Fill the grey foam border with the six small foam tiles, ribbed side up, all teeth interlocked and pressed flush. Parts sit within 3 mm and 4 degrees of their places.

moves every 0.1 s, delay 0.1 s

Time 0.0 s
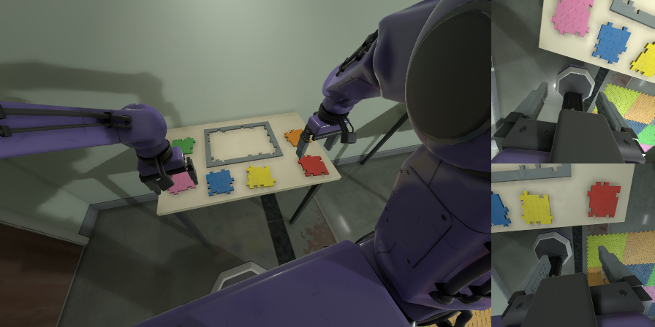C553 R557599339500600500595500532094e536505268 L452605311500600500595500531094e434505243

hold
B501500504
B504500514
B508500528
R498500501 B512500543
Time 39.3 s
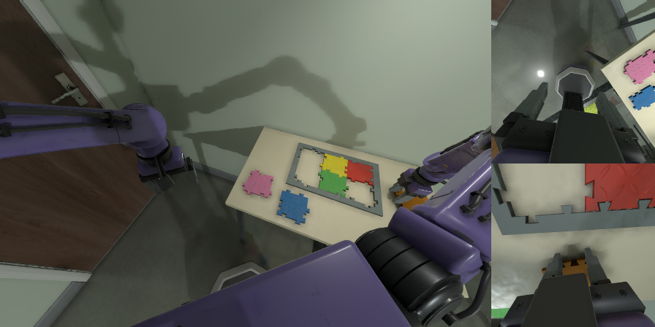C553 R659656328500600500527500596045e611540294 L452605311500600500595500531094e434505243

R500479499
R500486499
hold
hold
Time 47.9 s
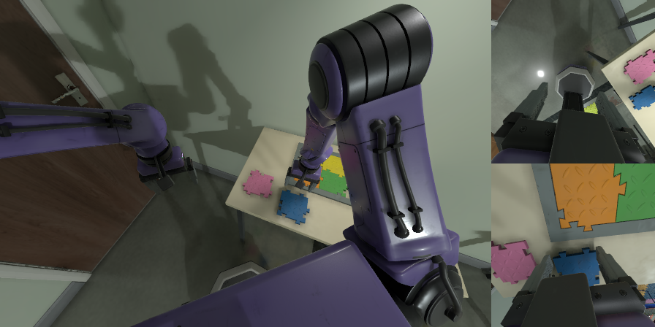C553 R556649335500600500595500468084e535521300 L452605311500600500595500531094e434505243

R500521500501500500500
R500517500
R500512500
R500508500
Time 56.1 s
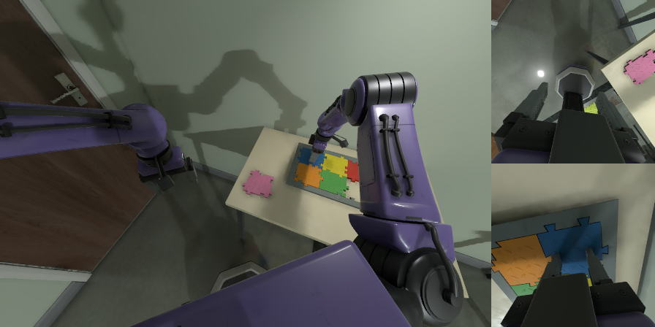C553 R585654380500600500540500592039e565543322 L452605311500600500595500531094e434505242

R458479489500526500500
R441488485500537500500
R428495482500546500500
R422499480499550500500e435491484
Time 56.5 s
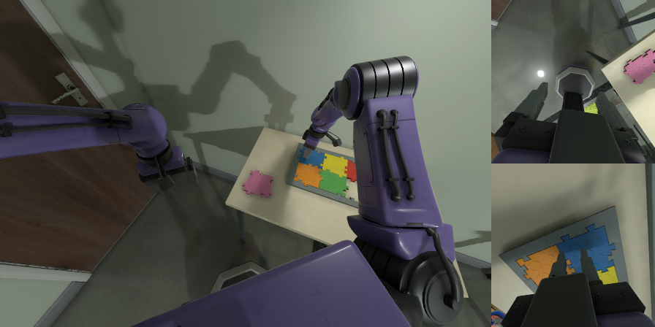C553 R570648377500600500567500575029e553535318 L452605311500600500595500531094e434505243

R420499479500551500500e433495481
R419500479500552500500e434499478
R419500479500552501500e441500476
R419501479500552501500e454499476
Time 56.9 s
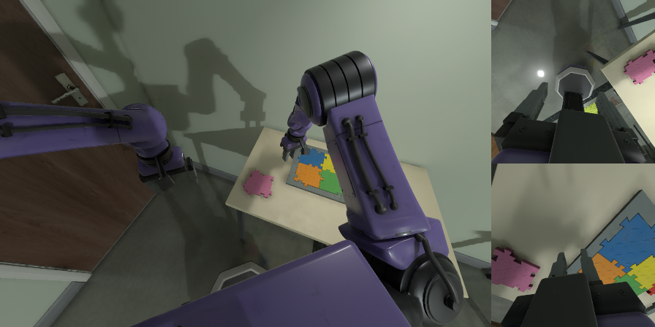C553 R546648371501600501595499530029e533534312 L452605311500600500595500531094e434505243

R421501479499551501500e465498478
R425500480499549501500e474497481
R439498484500540500500e483497486
R456497489500529500500e491496491
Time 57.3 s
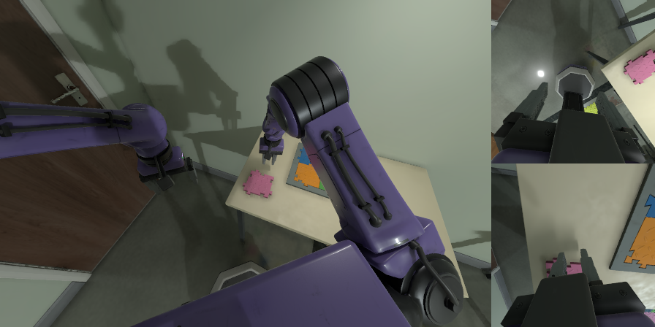C553 R524648365500600500598500480029e523534305 L452605311500600500595500531094e434505243

R474498494
R487499497500508501500
hold
hold
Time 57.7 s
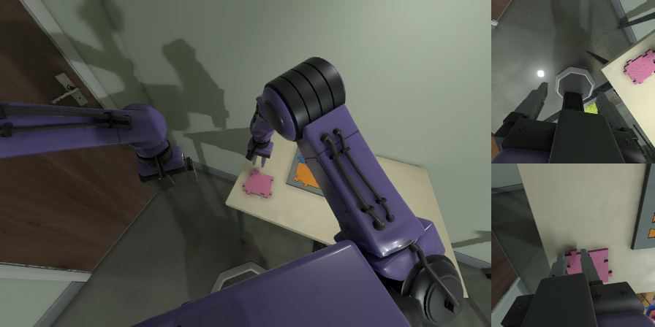C553 R517648363500600500594500466029e522533304 L452605311500600500595500531094e434505243

hold
hold
R501507500e504503505
R501515500e508507511
R502522500e511510515
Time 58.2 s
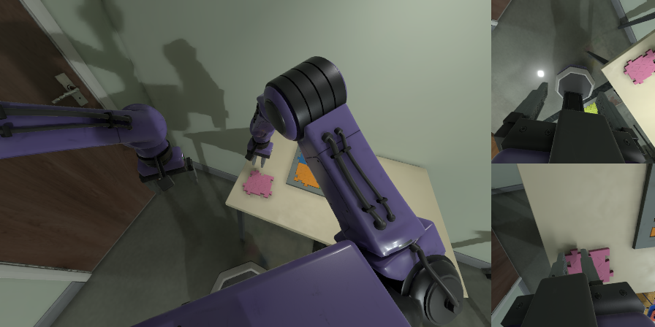C553 R517649363500600500594500466029e523533305 L452605311500600500595500531094e434505243

R501524500e511512516
R501522500e508511513
R500518500e504510510
R500513500500500500500e502508506
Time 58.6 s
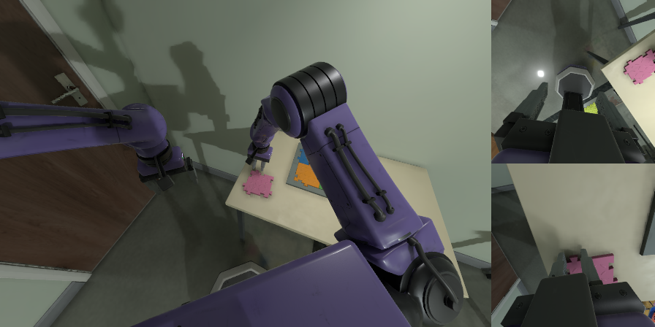C553 R517656363500600500594500466029e526537309 L452605311500600500595500531094e434505243

R499509500e500506504
hold
R500502500
hold
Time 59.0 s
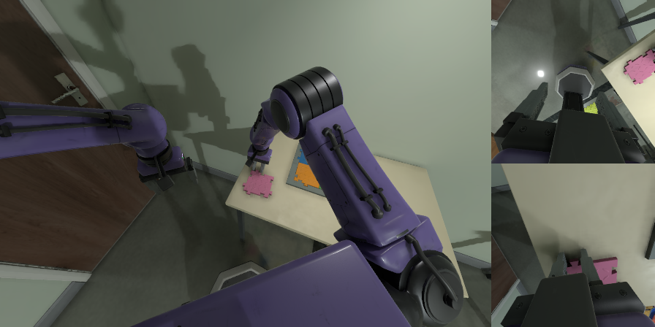C553 R517658363500600500594500466029e526538310 L452605311500600500595500531094e434505243

R500500499500500500471
hold
hold
R500500500
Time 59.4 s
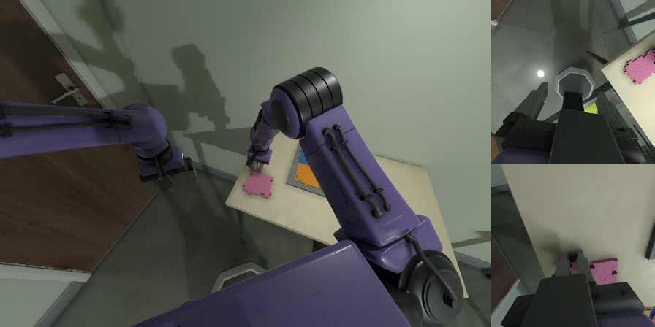C553 R517658363500600500594500466017e526538310 L452605311500600500595500531094e434505243

R500499500
R500494500
R500488500
R500479500
R500475500
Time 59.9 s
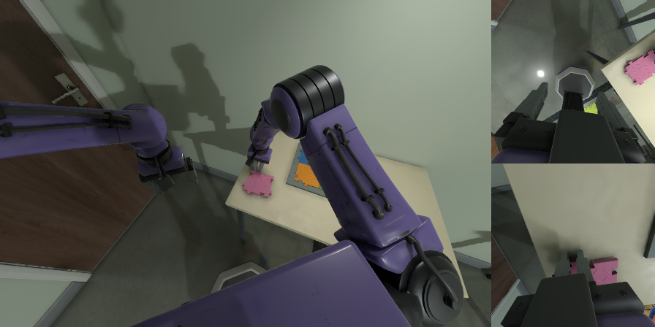C553 R517656363500600500594500466017e526538310 L452605311500600500595500531094e434505243

R500479500
R500486500
hold
hold
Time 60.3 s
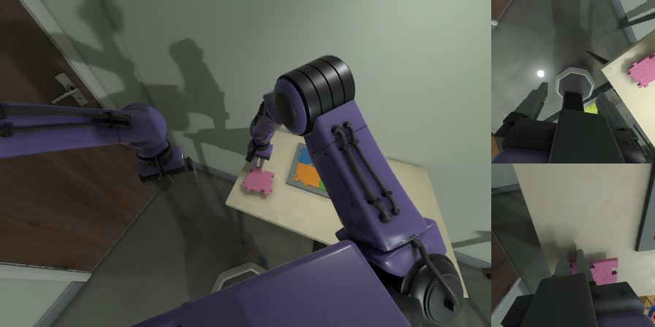C553 R517650363500600500594500466017e527533307 L452605311500600500595500531094e434505243

hold
hold
R511500496500495500500
R524501492500489500500
R547501485500478500500
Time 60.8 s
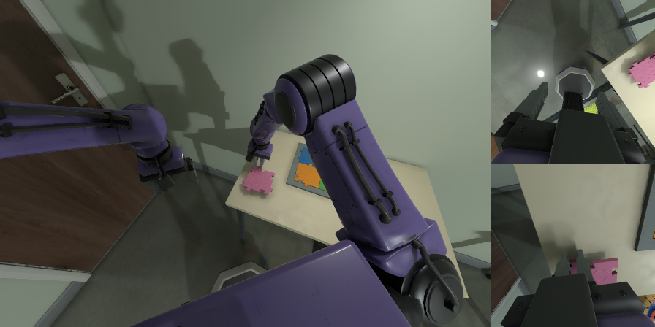C553 R518650363500600500594500467017e527533307 L452605311500600500595500531094e434505243

R566501479501468500500
R580501474501461500500
R586501471501457500500
R588500470501456499500
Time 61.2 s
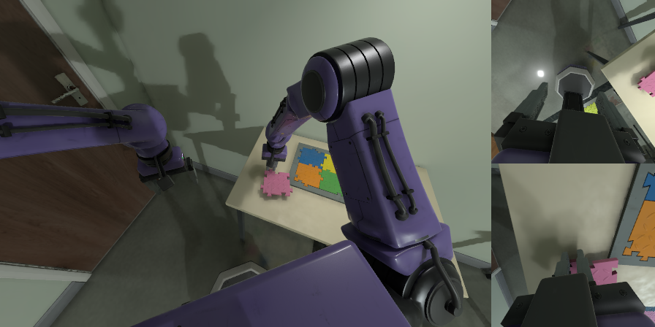C553 R534650358500600501600500493017e539527309 L452605311500600500595500531094e434505243

R589500470500455499500
R589500470500455499500
R589501469500455500500
R589501469500456500500
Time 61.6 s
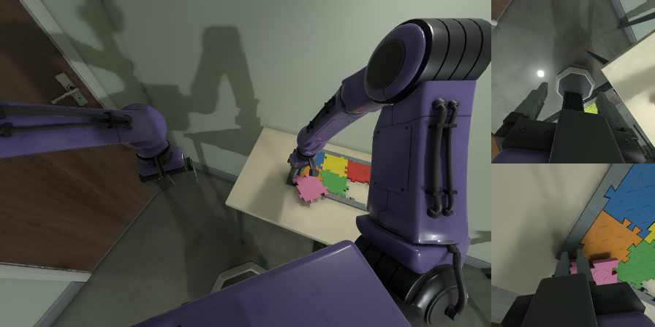C553 R564650349499600502590500543017e568521306 L452605311500600500595500531094e434505243

R589501469500456500500
R588501470501457500500
R584501471500458500500
R568503475500466499500
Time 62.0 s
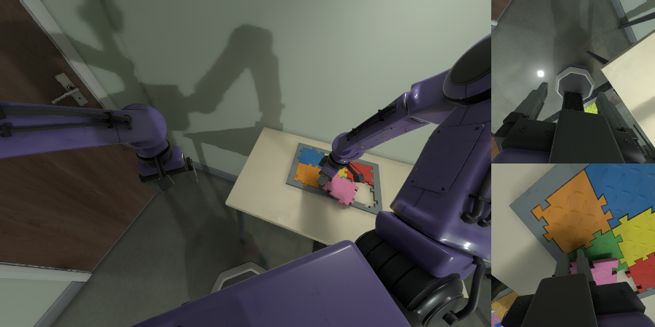C553 R587650341497600502566500575017e586521300 L452605311500600500595500531094e434505243

R549506482500475499500e534509480
R529508489e515507494
R515509496500493499500e504506503
R506507498
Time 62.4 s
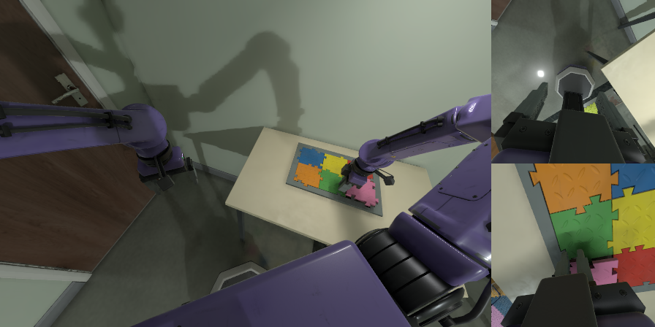C553 R604652335497600502539500592017e600525292 L452605311500600500595500531094e434505243

R503505499
hold
hold
R500500500
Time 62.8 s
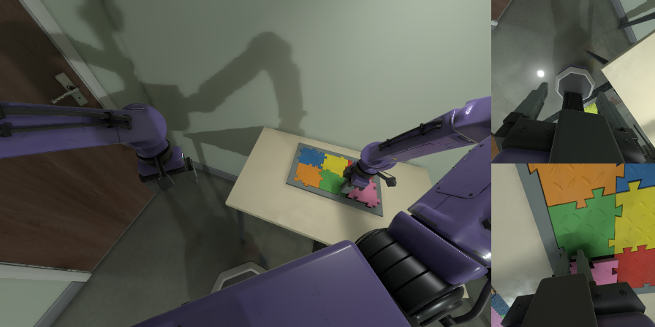C553 R606653334497600501538500593017e600525293 L452605311500600500595500531094e434505243

hold
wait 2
R499500500499500499500
R499502500
R499503500
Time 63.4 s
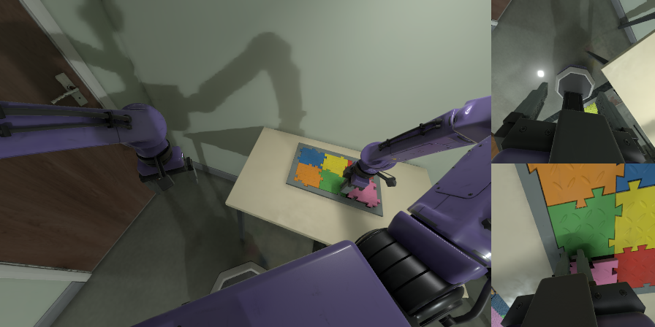C553 R606654334497600501538500592017e599525294 L452605311500600500595500531094e434505243

R499504501500500500500
R499504501
R500505500
R500505500
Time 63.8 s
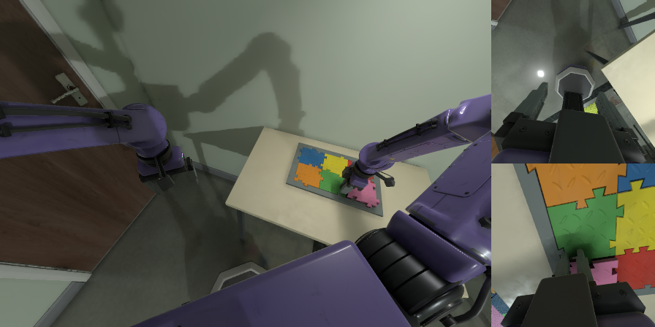C553 R605655335498600501538500592017e599526295 L452605311500600500595500531094e434505243

R500505500500500501500
R500504500501500502500
hold
hold
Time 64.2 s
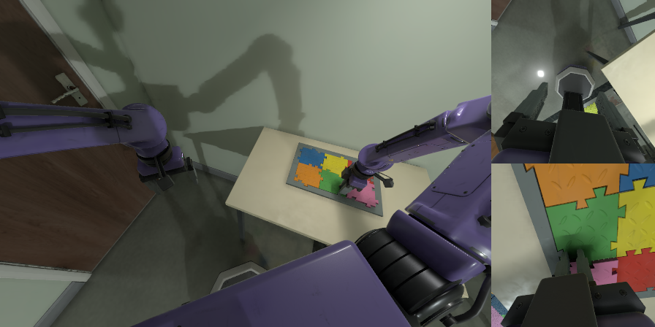C553 R605656335497600501538500592017e601527294 L452605311500600500595500531094e434505243

hold
hold
hold
R499500500500500500515
R499500500500500500509
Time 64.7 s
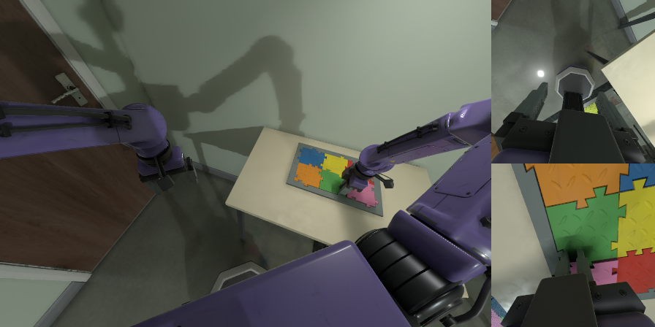C553 R606656334496600502538500592017e601528294 L452605311500600500595500531094e434505243

hold
R500500500
R500497500
R500492500
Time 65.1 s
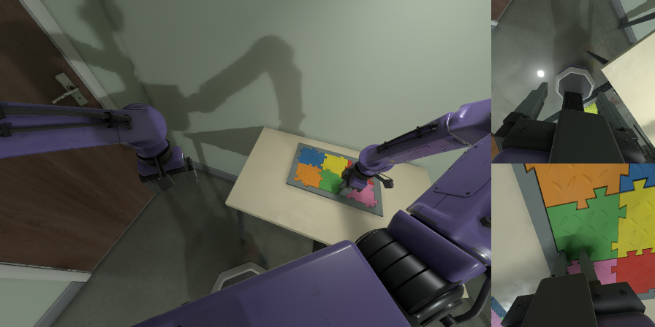C553 R605656335496600502538500592026e601527294 L452605311500600500595500531094e434505243

R511489499
R528488498499500498500e502495493
R547492498499500497500e503500497
R558498498498500496500e504506503
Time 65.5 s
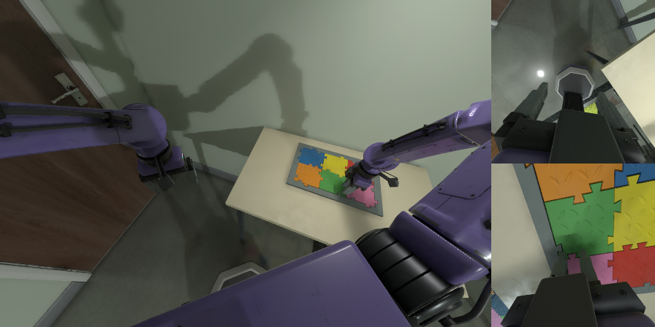C553 R609654334497600501538500592026e602526292 L452605311500600500595500531094e434505243

R553504498e505510507
R536509498e505511508
R519511498
R507511499
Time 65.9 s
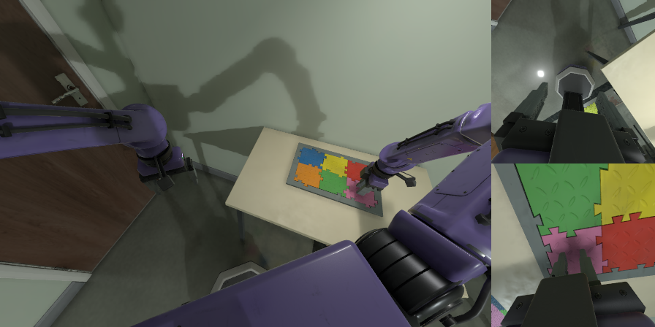C553 R624655334499600500538501593026e603529294 L452605311500600500595500531094e434505243

R502509500
hold
hold
hold
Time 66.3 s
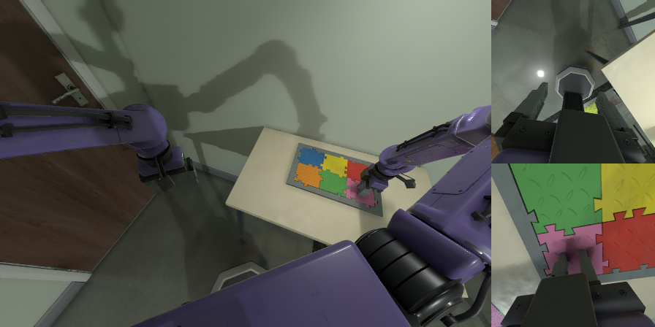C553 R625657334500600500538500592025e604531295 L453606311500600500595500531094e434505243

R500503500500500500500
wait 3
R500491500500500500540
R499481500500500500540
R492474502500500500540
